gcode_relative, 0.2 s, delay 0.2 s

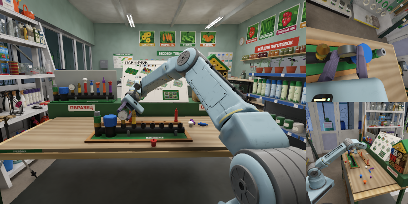R 592 -64 129, -31 86 -39, 50 50 70, 38. Base. Camera 42 324 288, 67 -72 -18, -73 -69 0

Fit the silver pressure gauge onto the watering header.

G91 G1 X-0.5 Y1.1 Z-7.5 A0.0 B0.0 C0.0 S28.5
